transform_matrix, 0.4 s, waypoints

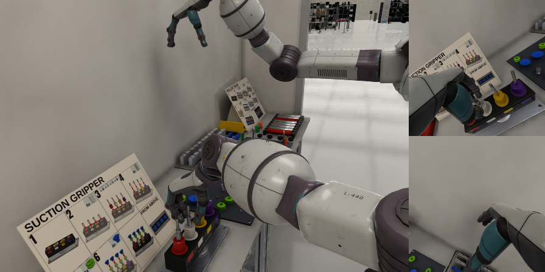R 836 -53 582, 0 0 -100, 100 0 0, 119, tips 21 -14 152, 30 130 154, 6 130 155. L 623 392 144, -1 0 -100, -100 0 1, 23, tips 21 -37 153, 34 -79 154, 9 -80 154. Base. Camera 261 1032 670, 40 -84 -36, -91 -42 -4
right matrix: -0.001 1.000 0.003 0.836 1.000 0.001 -0.003 -0.053 -0.003 0.003 -1.000 0.582; gripper: 0.119; thumb: 0.021 -0.014 0.152; index: 0.030 0.130 0.154; middle: 0.006 0.130 0.155
left matrix: 0.002 -1.000 -0.006 0.623 -1.000 -0.002 0.001 0.392 -0.002 0.006 -1.000 0.144; gripper: 0.023; thumb: 0.021 -0.037 0.153; index: 0.034 -0.079 0.154; middle: 0.009 -0.080 0.154
base: 0.000 0.000 0.000

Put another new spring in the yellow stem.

right matrix: 0.000 1.000 0.000 0.836 1.000 0.000 -0.001 -0.053 -0.001 0.000 -1.000 0.582
left matrix: 0.002 -1.000 -0.006 0.623 -1.000 -0.002 0.002 0.392 -0.002 0.006 -1.000 0.158; thumb: 0.022 -0.036 0.153
base: 0.000 0.000 -0.001
